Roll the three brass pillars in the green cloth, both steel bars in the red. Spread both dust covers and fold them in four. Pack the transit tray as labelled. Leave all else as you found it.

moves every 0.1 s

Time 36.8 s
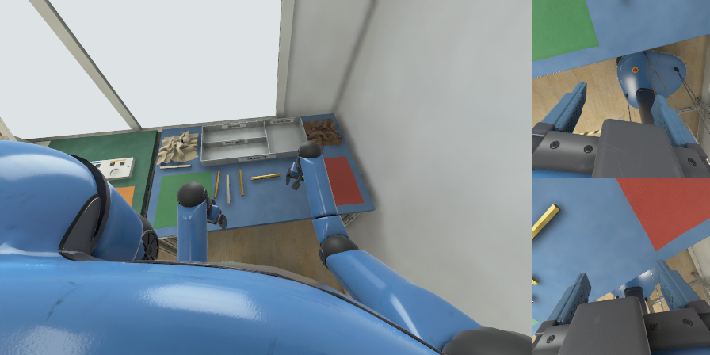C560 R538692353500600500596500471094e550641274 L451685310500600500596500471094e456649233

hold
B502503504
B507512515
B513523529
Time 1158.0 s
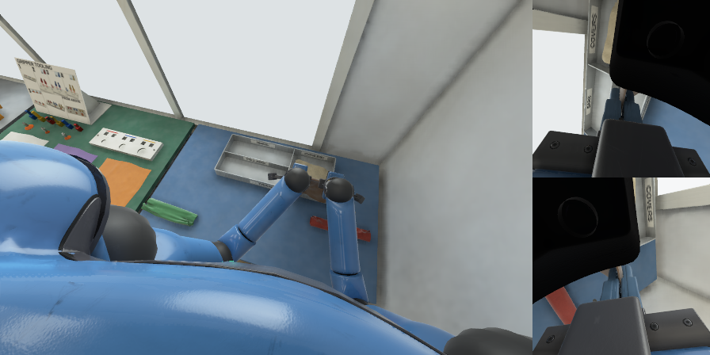C560 R564676347517581556523441578007e556653238 L535676356517581556477559422007e467652272

hold
hold
hold
hold
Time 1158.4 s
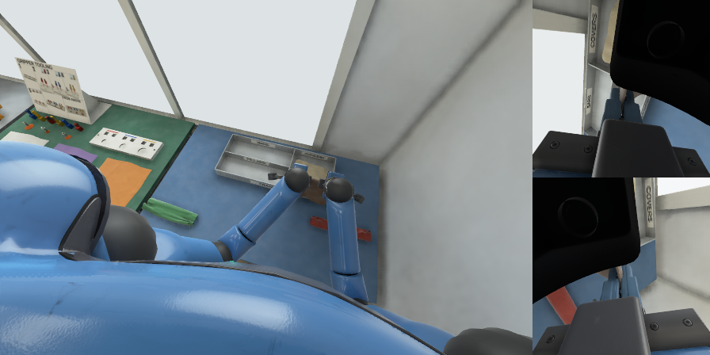C559 R564676347517581556523441578007e557653238 L535676356517581556477559422007e468652272

hold
hold
hold
R500499502 L500499502
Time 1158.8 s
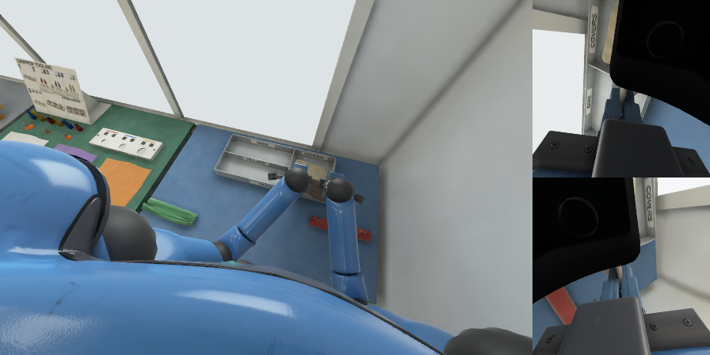C560 R564676347517581556523441578007e557653238 L535676356517581556477559422007e467652272

R501499505501500500500 L501499505501500500500
R502499509502500500500 L502500509502500500500
R504499514503500499500 L503500514502500499500
R505499519503500499500 L505499519503500499500
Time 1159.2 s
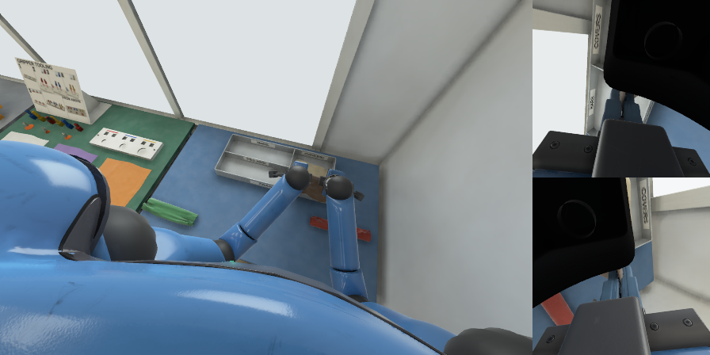C559 R565676351518579558523439576007e557653241 L536676360518580558477560424007e469651274

R506499521503500499500 L506499522504500499500
R506499523504500499500 L505499523504500499500
R506499524505500499500 L505498524504500499500
R506498524505500499500 L506499524505500499500
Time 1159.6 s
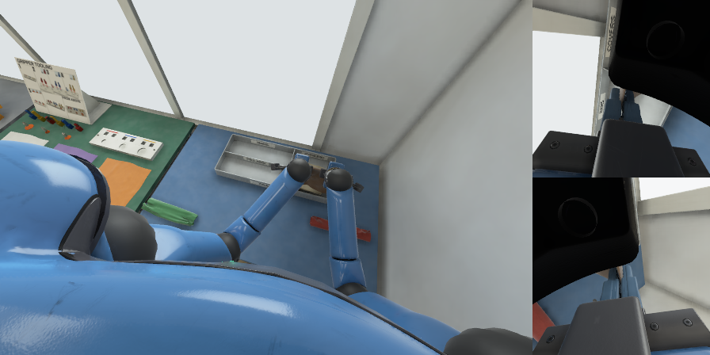C560 R567676361519576562522435573007e557652247 L538676370519576562478565427007e472650278

R507499524504500499500 L506499525505500499500
R507499524504500499500 L506499525504500499500
R507499524504500499500 L507498524504500498500
R507499524504500499500 L507499524504500499500
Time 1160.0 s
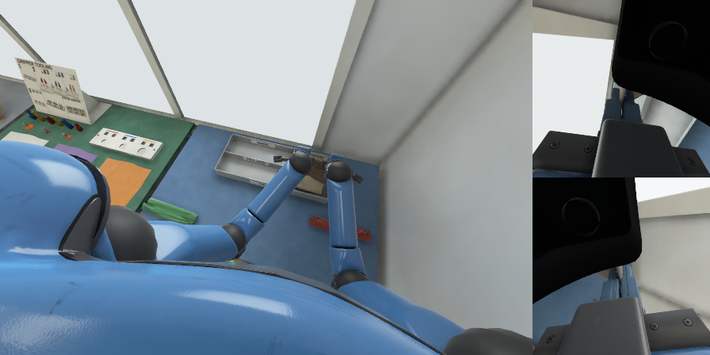C560 R570676372520572567521430569007e558650255 L541676381520572567479570431007e476648284

R507499524504500499500 L506500524504500499500
R507499523503500499500 L507499524503500499500
R508499523503500499500 L507499523503500499500
R508499524504500499500 L507499523503500499500
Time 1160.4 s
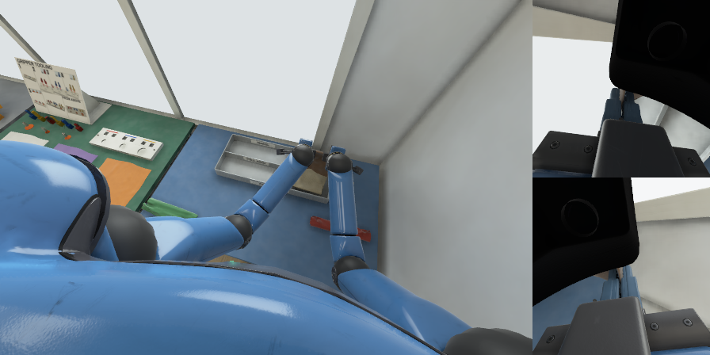C560 R573676383521568570520427565007e559647263 L545676392521568570480573435007e480644290

R507500524504500499500 L507500524503500499500
R507500523503500499500 L507500524504500499500
R507499523503500499500 L507500523504500499500
R507499523503500499500 L506499523503500499500
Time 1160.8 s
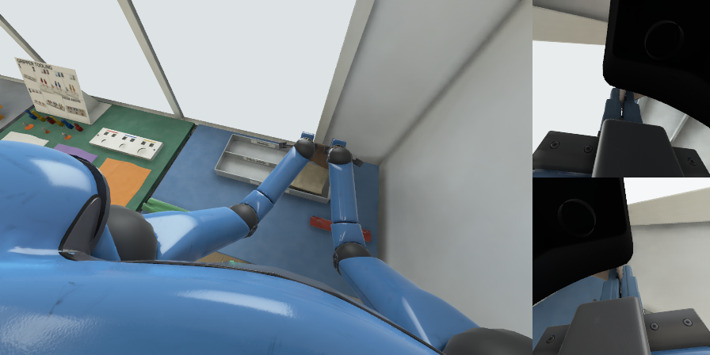C560 R577676394522564573519423562007e560643271 L548676402522564574481577439007e484640297

R507499523504500499500 L506499523503500499500
R507500522504500499500 L506500522504500499500
R507500520503500499500 L506500520504500499500
R506501518503500499500 L506501518503500499500
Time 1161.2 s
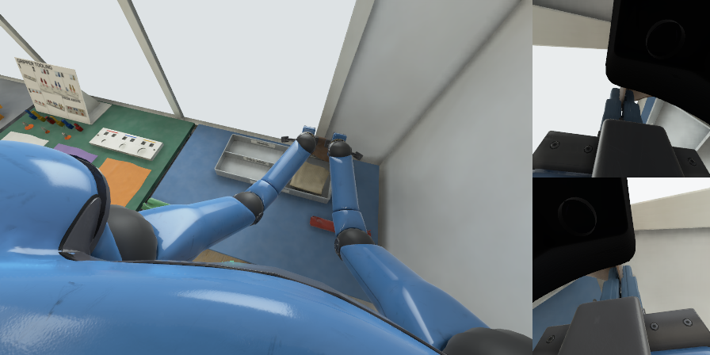C560 R580676404523560577518420558007e561638279 L551676412523560577482580443007e488634304

R505501516503500499500 L505501517503500499500
R505502514503500499500 L504502515503500499500
R504502513503500499500 L504503513503500499500
R504504511503500499500 L503504511503500499500
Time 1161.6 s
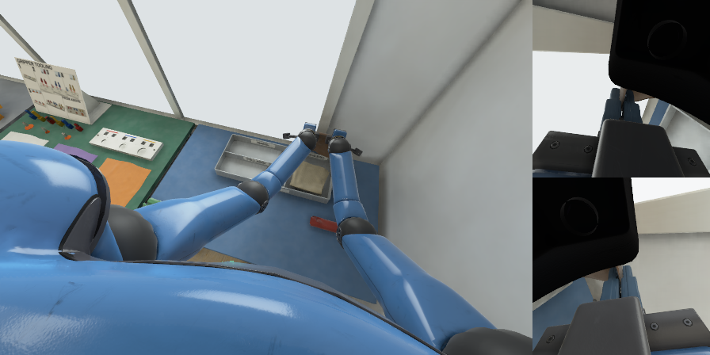C560 R582677411523557579516418554007e562634285 L553677419524556579483583446007e492629310

R503505509 L502505509502500499500
R502507505502500500500 L501507506
R501508503 L501507504501500500500
R500509501 L500508501
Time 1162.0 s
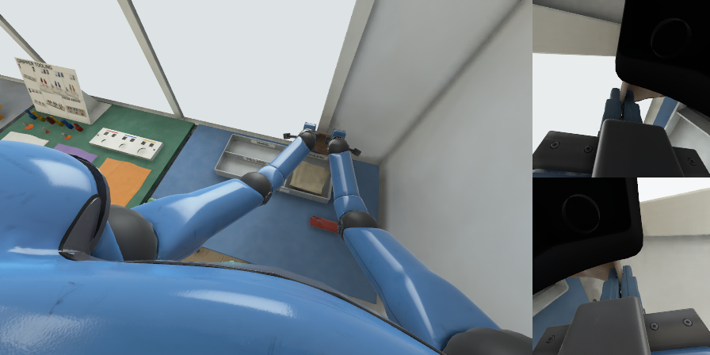C560 R583680414524554581516416552007e562631288 L554680422524554580484584448007e494624314

R500508501 L500508500501500499500
R500507500501500499500 L500508500
R500506500 L500506501
R500504500 L500504500
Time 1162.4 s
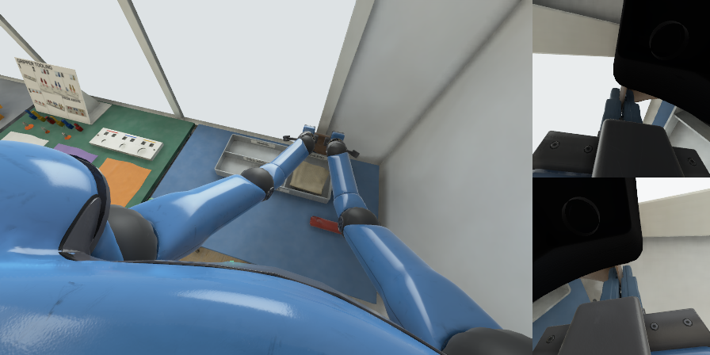C560 R583683414524553581515415551007e562630290 L554683423525553581485585449007e495621316

R501502500 L500503500
hold
hold
hold
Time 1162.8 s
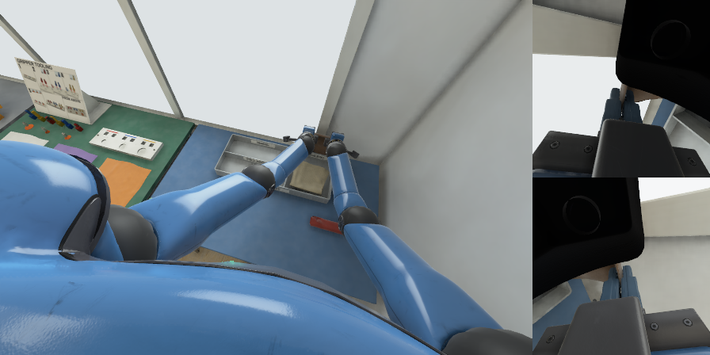C560 R583684414524553581515415551007e562629290 L554684423525553581485584449007e496620317

hold
hold
hold
hold
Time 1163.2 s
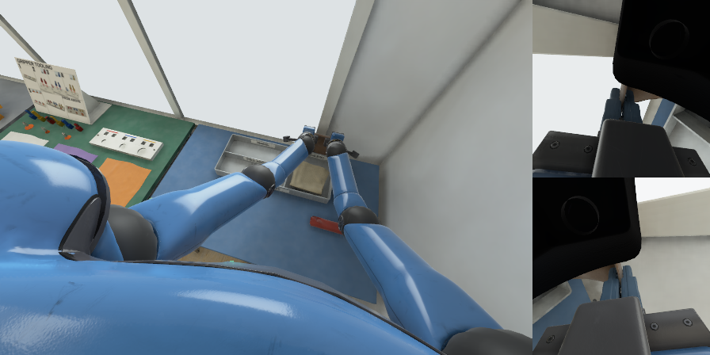C560 R583684414524553581515415551007e562629290 L554684423525554581485584449007e496620317

hold
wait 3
R499500499 L499500499
R499500497 L498500497
R498501495 L497501495
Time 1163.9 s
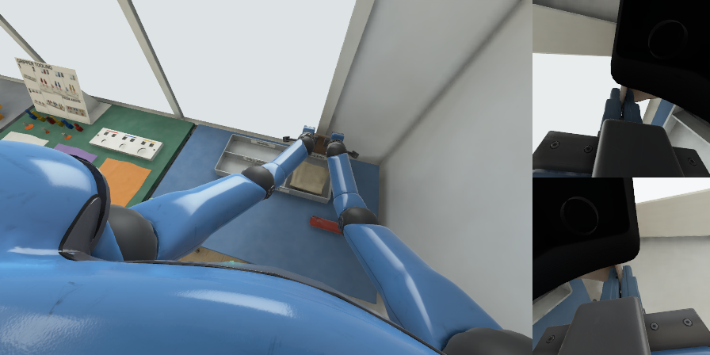C560 R583684414524553581515415551007e562630289 L554684422525554581485584449007e495622316

R497501493 L497501493
R497502491499500500500 L496502491
R496502489 L496502490499500501500
R496503488499500501500 L495503489
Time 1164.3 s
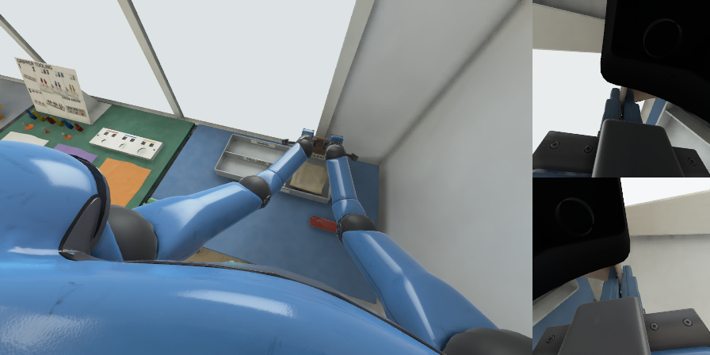C560 R581685410524554581515416552007e561634285 L552685419524554580484584448007e493627311

R496504487499500501500 L495503488499500500500
R496504487499500500500 L495504486499500500500
R496505487498500500500 L495504487499500501500
R496505487 L495505487498500501500
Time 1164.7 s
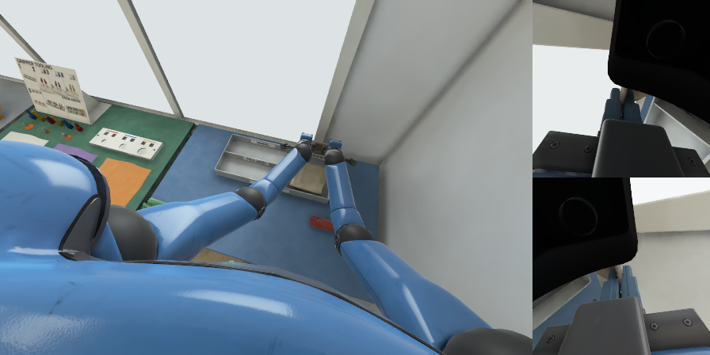C560 R579687405524556579516417554007e561638280 L550687413524556579483583446007e489633306

R496505486498500501500 L495505486
R496506485498501501500 L495506485498500500500
R496506485498500501500 L495506486498500501500
R496507485497500501500 L496506486498500501500
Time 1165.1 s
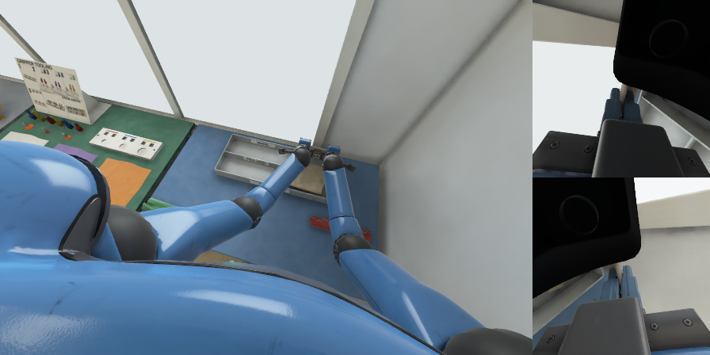C560 R577690398523559578517419556007e560641274 L548690407523559577483581444007e486638300

R496507486 L495508485497500501500
R495508485498500500500 L495508485497500501500
R495507485497500501500 L495508485497500501500
R496508484497500501500 L495508485497500501500
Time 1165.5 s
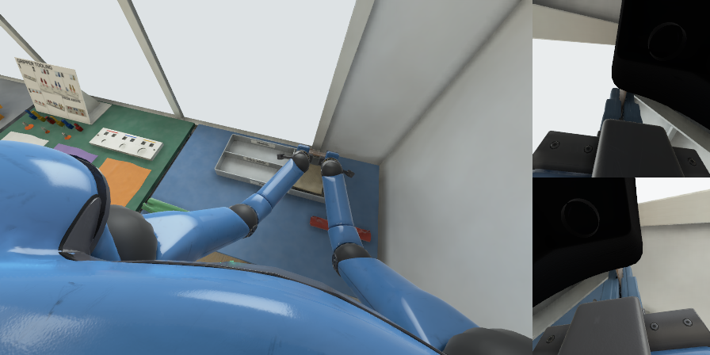C560 R575694392523562575518422560007e559644269 L546694400523563575481578440007e483641296

R496508485497500501500 L495508485497500501500
R496510485497500501500 L495509485
R496509486497500501500 L496510486497500501500
R496510485497500501500 L496510486497500501500
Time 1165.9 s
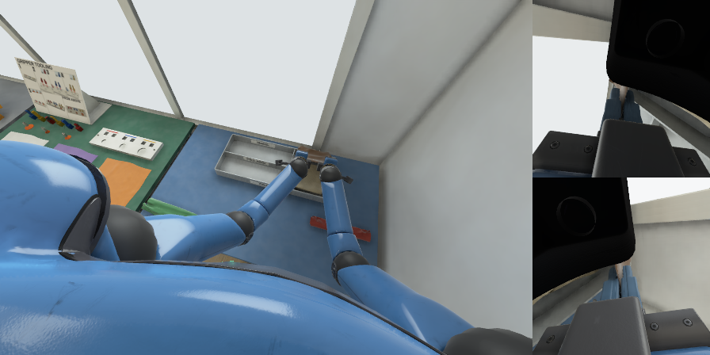C560 R573698385522566572520425563007e558646264 L544698394522566572480575437007e481644292

R496509486497500501500 L495510486497499501500
R496511486497500501500 L495510486497500501500
R496510487497500501500 L496510487497500501500
R496510487497500501500 L496511488497500501500
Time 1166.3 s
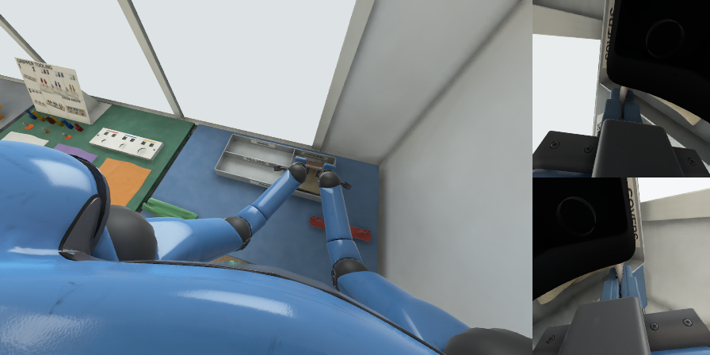C560 R571702379521569569521428566007e558648260 L543702388521570569479572434007e479645288

R496511488497500501500 L496511488497500501500
R496511489497500501500 L496511488497500501500
R497511489497500501500 L497510490497500501500
R497510490497500500500 L497510490497500501500
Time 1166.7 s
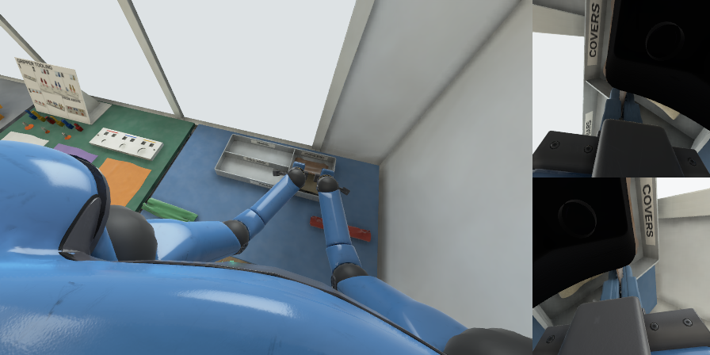C560 R570707374520573566522431569007e558649257 L541707383520573566478568430007e477647286

R498510491497500500500 L497510490497500501500
R498509492497500501500 L497509492497500500500
R498509493497500501500 L498509493497500500500
R498509494498500501500 L498509494498500501500
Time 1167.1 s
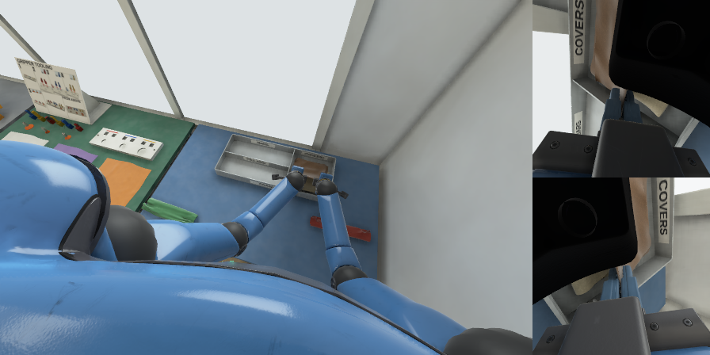C560 R569711371519576562522435572007e557649256 L540711379519576562478565427007e477647285

R498508494498500501500 L498508495498500501500
R499507494498500501500 L498508495498500501500
R499507495498500500500 L498508495498500501500
R499507496498500500500 L499506495498500500500
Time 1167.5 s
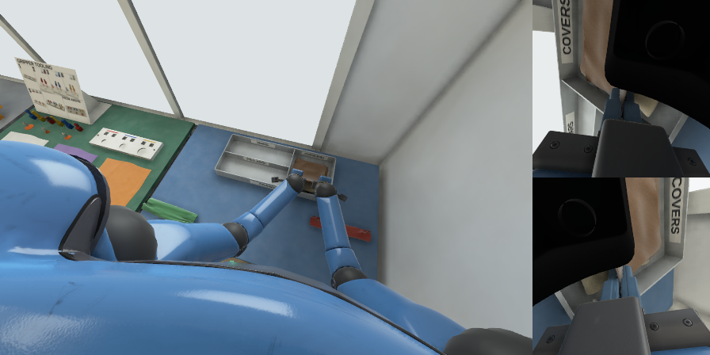C560 R568715368518578560523437574007e557650255 L539715377518578560477563426007e477647285

R499505496 L499504497
R499503497499500501500 L499503498499500500500
L499502498
hold
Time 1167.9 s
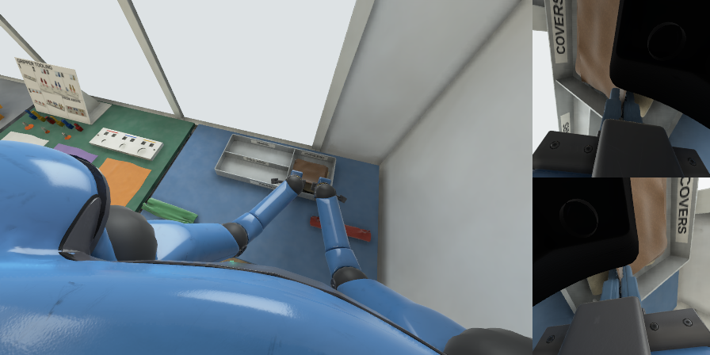C560 R568717367518579559523438575007e557650255 L539717376518579559477562425007e477647285

R500500499
hold
R500500500
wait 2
R500499500500500500505 L500500501500500500505
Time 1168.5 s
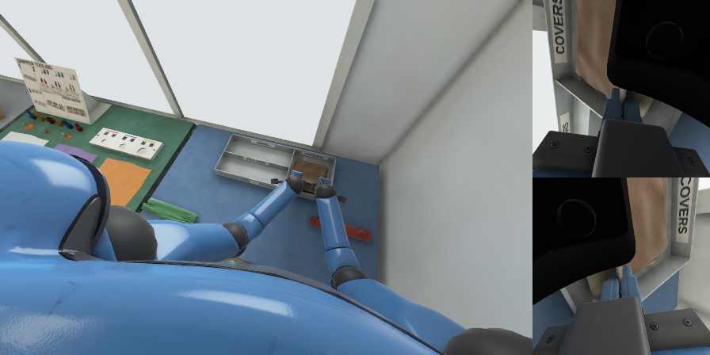C560 R568717367518579559523438575007e557650255 L539717376518579559477562425007e476647285

R501499501 L500499501
R501498501500500500508 L500498501500500500508
R501498501 L500498502
R500498502500500500515 L500498502500500500511
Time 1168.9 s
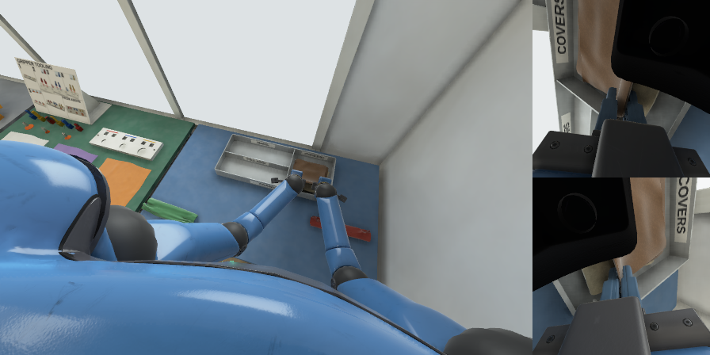C560 R568716368518579559523438575007e557649256 L539716377518579559477562425021e477647285

R500498502 L501498501
R500498502500500500521 L501498501500500500506
R500498501499500500500 L501498501499500501500
R500498499498500500500 L500499499498500501500
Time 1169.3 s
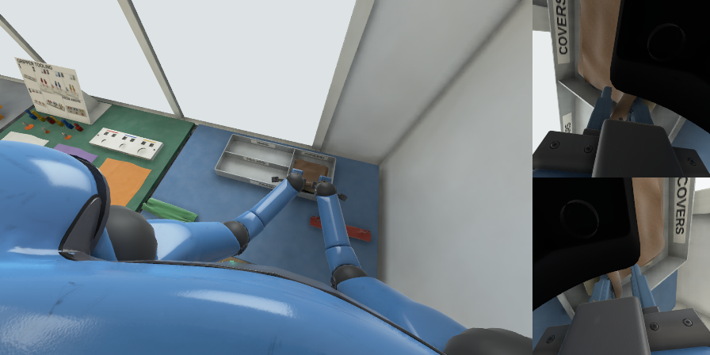C560 R568716368518580558523439576028e557649257 L539715377517579558477561424028e477647286

R499499496496500501500 L498499496496500501500
R498499494494500502505 L497499494494500502505
R498498492492500503500 L498498492492500503500
R497498490491500503500 L498498490491500503500
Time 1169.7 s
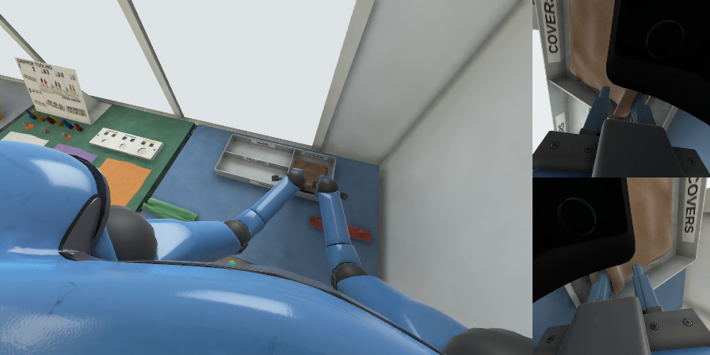C560 R567715365515585550525448582033e558649257 L538715374515585550475552418033e478646287

R497497491491500503500 L497497491491500502500
R498495492491500502500 L498494493491500502500
R498492494492500502500 L498491494492500503500
R498489496493500502500 L498490495493500503500
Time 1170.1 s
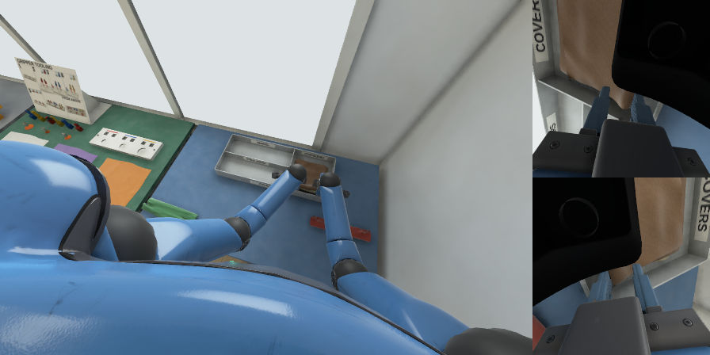C560 R566712362512591539527459587033e558648260 L537712371511592539473540413033e479646288

R499488496493500502500 L498489496493500502500
R499488495493500502500 L499487496493500502500
R499486494494500502500 L498486495494500502500
R499484493494500502507 L497485494494500502507
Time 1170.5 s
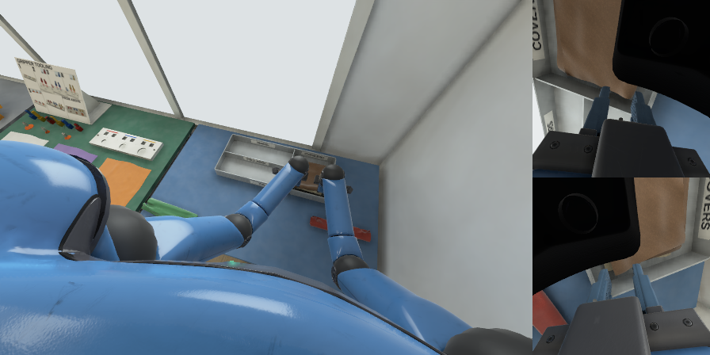C560 R566707360509595530528469591033e558647262 L536707369509595530472531409033e480645290

R500483491494500502500 L496483492494500502500
R501482490495500502500 L496481491495500501500
R500482490495500502500 L496482491496500501500
R500484491496500501500 L496484492496500502500
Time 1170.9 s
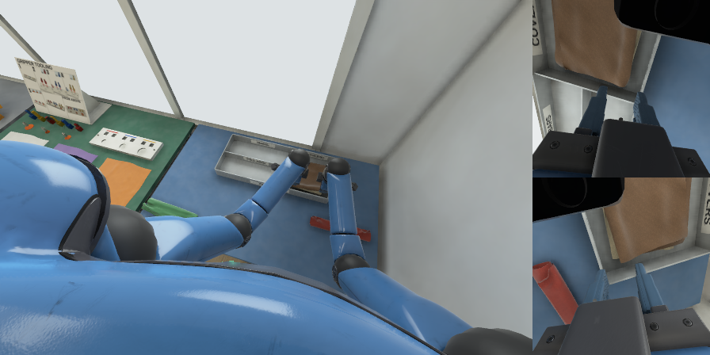C560 R566699356506597523529477593040e559647263 L535699365507597523472524407040e479645290

R500488494497500501500 L497488494496500501500
R500493495 L498492497
R500496498499500500500
hold
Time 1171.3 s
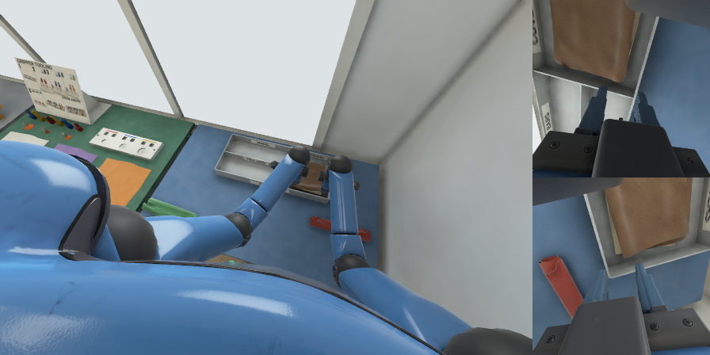C560 R566696354506598520529479593040e559647263 L534696364506598520471521406040e479644291

hold
L500499500
L500499499
R501500499500501500500
R502500497499503501500 L500500498
